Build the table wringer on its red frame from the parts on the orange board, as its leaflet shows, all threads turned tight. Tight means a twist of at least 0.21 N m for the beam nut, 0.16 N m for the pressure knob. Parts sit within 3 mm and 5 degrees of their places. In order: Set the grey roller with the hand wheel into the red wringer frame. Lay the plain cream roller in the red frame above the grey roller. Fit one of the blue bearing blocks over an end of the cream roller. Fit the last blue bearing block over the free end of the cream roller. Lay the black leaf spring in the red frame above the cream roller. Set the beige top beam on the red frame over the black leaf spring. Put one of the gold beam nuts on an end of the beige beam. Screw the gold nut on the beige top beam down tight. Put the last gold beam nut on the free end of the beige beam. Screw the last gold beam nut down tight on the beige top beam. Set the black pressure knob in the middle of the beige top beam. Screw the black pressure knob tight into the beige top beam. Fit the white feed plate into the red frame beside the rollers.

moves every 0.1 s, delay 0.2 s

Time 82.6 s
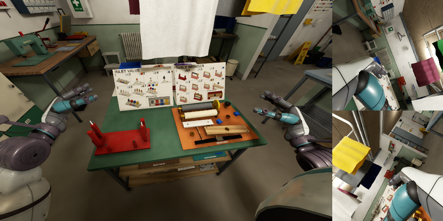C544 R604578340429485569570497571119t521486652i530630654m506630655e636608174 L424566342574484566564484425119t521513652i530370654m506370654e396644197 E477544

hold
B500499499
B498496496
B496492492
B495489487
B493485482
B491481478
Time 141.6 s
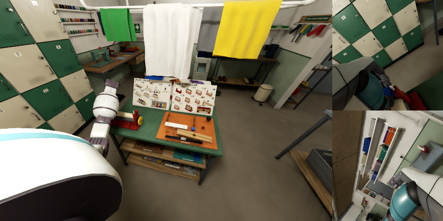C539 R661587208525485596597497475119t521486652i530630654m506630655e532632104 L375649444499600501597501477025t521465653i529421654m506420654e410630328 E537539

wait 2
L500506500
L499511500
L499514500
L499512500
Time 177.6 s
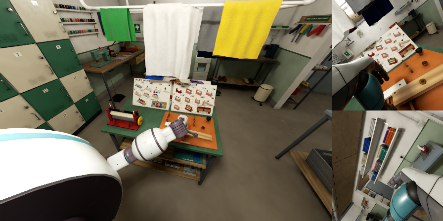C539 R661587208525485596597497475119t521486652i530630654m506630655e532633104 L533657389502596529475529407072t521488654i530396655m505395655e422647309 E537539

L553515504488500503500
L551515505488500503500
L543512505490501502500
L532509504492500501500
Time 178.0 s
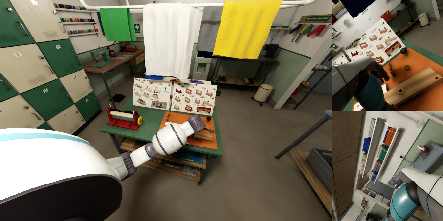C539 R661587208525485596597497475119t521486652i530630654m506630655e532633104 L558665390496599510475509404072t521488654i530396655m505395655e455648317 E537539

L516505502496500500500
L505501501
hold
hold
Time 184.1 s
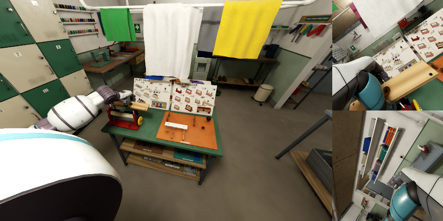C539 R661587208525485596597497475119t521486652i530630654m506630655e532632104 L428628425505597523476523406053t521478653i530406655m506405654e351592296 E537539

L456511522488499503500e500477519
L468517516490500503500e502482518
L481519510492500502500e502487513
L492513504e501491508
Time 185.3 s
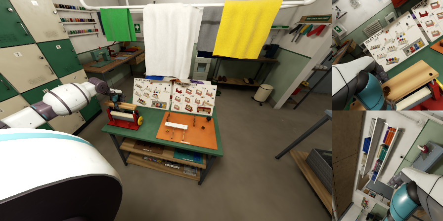C539 R661587208525485596597497475119t521486652i530630654m506630655e532632104 L406636434500600500476500403053t521478653i530406655m506405654e351580306 E537539

L501510501
L500506500
L501502500
L501501500
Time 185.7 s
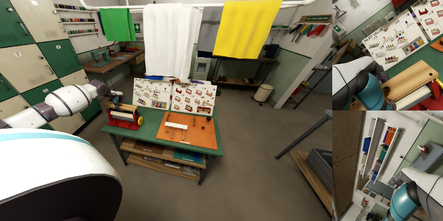C539 R661587208525485596597497475119t521486652i530630654m506630655e532632104 L406640435499600500476500403053t521478653i530406655m506405654e351581306 E537539

L500499501
L498499501
L498499500
L499500498
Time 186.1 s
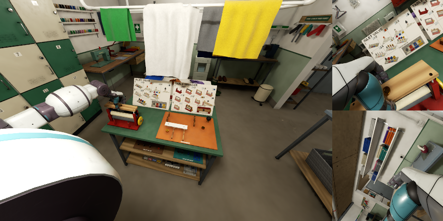C539 R661587208525485596597497475119t521486652i530630654m506630655e532632104 L406641435500600500476500403053t521478653i530406655m506405654e351581307 E537539

L501500497
L501501498
L501502500
L500502501
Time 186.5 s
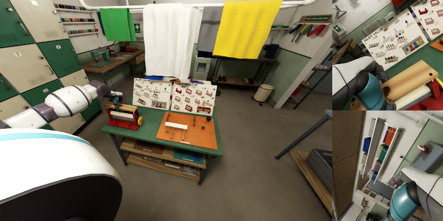C539 R661587208525485596597497475119t521486652i530630654m506630655e532632104 L406641434500600500476500403053t521478653i530406655m506405654e351581306 E537539

L500501501
hold
hold
hold
hold
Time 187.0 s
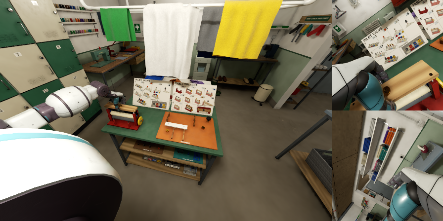C539 R661587208525485596597497475119t521486652i530630654m506630655e532632104 L406642435500600500476500403053t521478653i530406655m506405654e351581306 E537539

hold
L500499499
hold
L500499500
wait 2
L500505500
L500511500499501499500
L500514500
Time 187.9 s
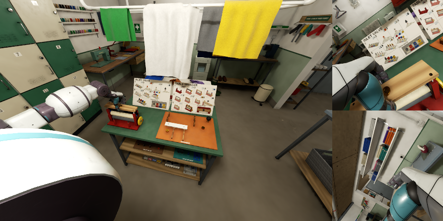C539 R661587208525485596597497475119t521486652i530630654m506630655e532632104 L406642435500600500476500403053t521478653i530406655m506405654e351581306 E537539

L500512500500500500500
L500508499
hold
hold
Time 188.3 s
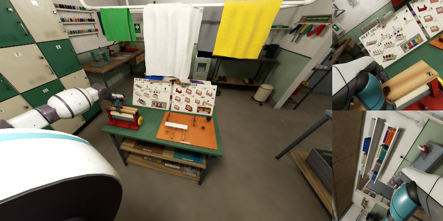C539 R661587208525485596597497475119t521486652i530630654m506630655e532632104 L406647435500600499476499403053t521478653i530406655m506405654e352582307 E537539

L500499500
Lt501485498i500510499m500505499
Lt500495500i500503500m500502500
L500500500t500501500i500499500m500499500
hold
Li500499500m500499500
Lt500501500i500499500m500499500
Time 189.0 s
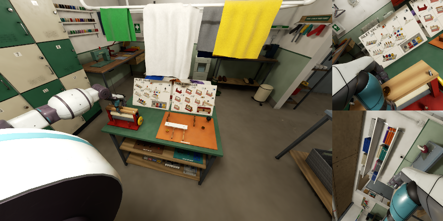C539 R661587208525485596597497475119t521486652i530630654m506630655e532632104 L406648435500600499476499403057t521480654i530404655m506403655e352582307 E537539

Lt500503500i500497500m500497500
Lt500507500i500493500m500493500
Li500495500m500495500
Lt500503500m500498500
L500498500t500496500i500502500m500503500
L500486500t500492500i500506500m500506500e498495500
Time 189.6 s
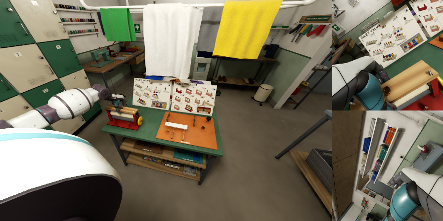C539 R661587208525485596597497475119t521486652i530630654m506630655e532632104 L406648435500600499476499403068t521486654i530398655m506398655e352582307 E537539

L502473498501499500500t500489500i500509500m500509500e497496497
L510469489506497500500t500489500i500511500m500511500e495509484
L519473478512494499500t501498499i500502499m500502499e494524469
L526484469515492499500t501487497i500509498m500505498
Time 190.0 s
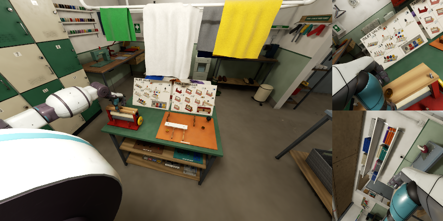C539 R661587208525485596597497475119t521486652i530630654m506630655e532632104 L406642434500600500476500403057t521480654i530403655m506403655e351581306 E537539

L532490465517491499500t500500499i500503500m500502500
L537500464516491498500t500498501m500504501
L541503464515491497500t500500501m500500501
L544505466512491497500t501485498i500509498m500504499
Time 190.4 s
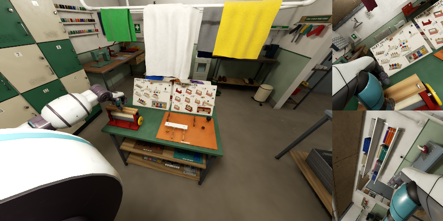C539 R661587209525485596597497475119t521486652i530630654m506630655e532633105 L416634425500598520487520403038t522469652i530412654m506410653e350594292 E537539

L546507469509491497500t501500500i500501500m500501500e525545485
L548508473505491496500t500503500e527538498
L549510476501491496500e529534507
L550511481500491496500e533532514
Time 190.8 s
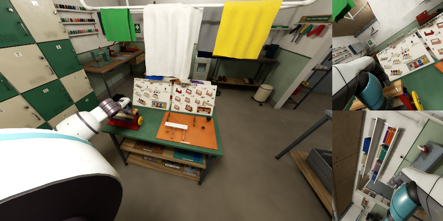C539 R661587208525485596597497475119t521486652i530630654m506630655e532632104 L436635409501592538502538408031t522465652i530416654m506413654e361618280 E537539

L551513485499491496500i500499500e538533518
L551515488499491496500e543534519
L551516491499491497500e548534519
L551517496500491497500e553533518
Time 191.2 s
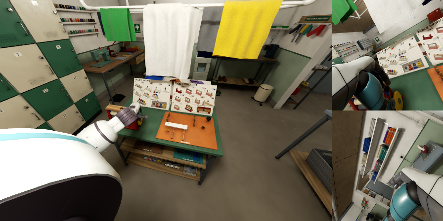C539 R661587208525485596597497475119t521486652i530630654m506630655e532632104 L456640401501592538517538409039t522471653i530413655m506412655e376632286 E537539

L551518500499491497500e557531517
L551520504494491497500e562528521
L549521507489491497500e566523526
L547524510486491497500e567518527
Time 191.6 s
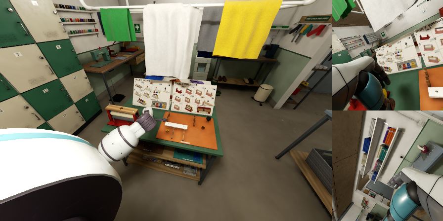C539 R661587209525485596597497475119t521486652i530630654m506630655e532633105 L478647400500593537531536412039t522471653i530412655m506412655e400646294 E537539

L544525511484491497500e565512526
L538527511484491498500
L531529510484492499500
L521528507487494500500
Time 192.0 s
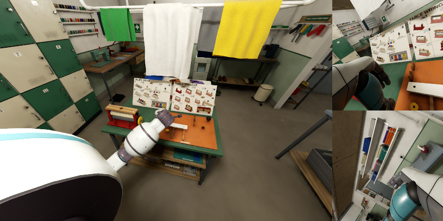C539 R661587208525485596597497475119t521486652i530630654m506630655e532633104 L497657403501598518544516412039t522471653i530412655m506412655e427651304 E537539

L512522504490495500500
L504513501
L501504500
hold
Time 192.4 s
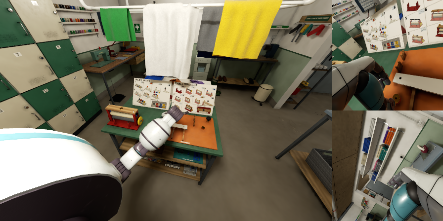C539 R661587208525485596597497475119t521486652i530630654m506630655e532633104 L504667405500600501551501414039t522471653i530412655m506412655e438652308 E537539

L500500500500500500500
L500501500
L500509501
L500517501499500500500
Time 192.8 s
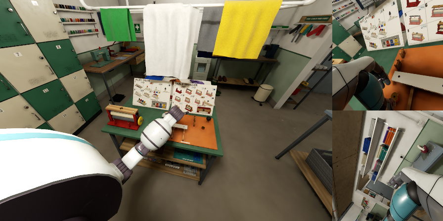C539 R661587208525485596597497475119t521486652i530630654m506630655e532632104 L505668405500600500552500415039t522471653i530412655m506412655e439652308 E537539

L500523501
L500524500i500502500m500502500e498502495
L500523500t500496501i500505500m500505500e497502495
L499517500500500500500t500493501i500508500m500509500e498502496
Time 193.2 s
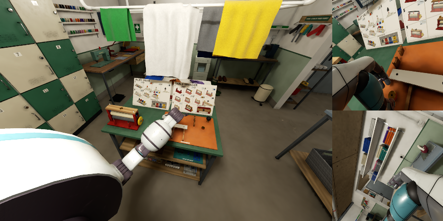C539 R661587208525485596597497475119t521486652i530630654m506630655e532632104 L505674406500600499552499415039t522471653i530412655m506412655e440653306 E537539

L500510500t500489500i500510500m500511500
Lt500495500i500505500m500505500
L500500500t500495500i500505500m500504500
Lt500495499i500504499m500502499
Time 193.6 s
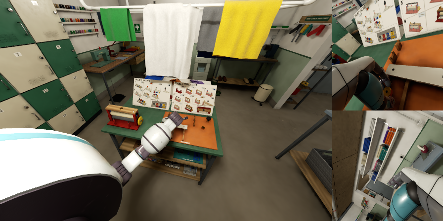C539 R661587208525485596597497475119t521486652i530630654m506630655e532632104 L505682405499600498552499415022t522464654i530421655m506422655e439654304 E537539

Lt501482494i500511496m500506497
Lt503473490i500517494m500509496
Lt502478492i499514495m500507497
Lt501485496i499511497m501507498
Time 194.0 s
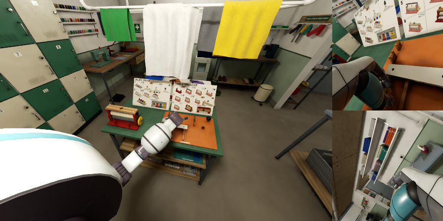C539 R661587208525485596597497475119t521486652i530630654m506630655e532632104 L505682405500600499552499415018t522462653i530423654m506423654e439654304 E537539

L500497500t501488497i499508498
L500484500501499500500
L498469500504498500500t501488497
L493456501509495501500m501506497
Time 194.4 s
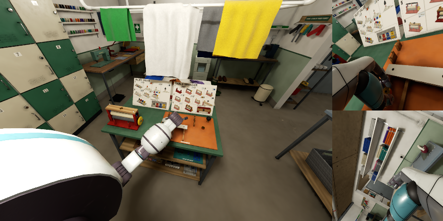C539 R661587208525485596597497475119t521486652i530630654m506630655e532632104 L505681405500600499552499415017t522461653i531424654m505423655e439653305 E537539

L487451501513493501500t501486496e490496505
L478451504515492501500m501507497e484495504
L469455507516491501500t501485496e479495502
L463460509515491500500e477496499
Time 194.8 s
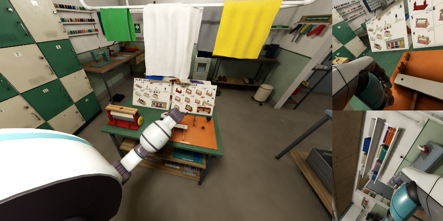C539 R661587208525485596597497475119t521486652i530630654m506630655e532632104 L502665406499599510558509419017t522461653i531425654m506423654e437653306 E537539

L459464510514491499500e475496498
L455468512512492499500e474495498
L453472513510492499500e475494499
L451475515506491498500e478493501
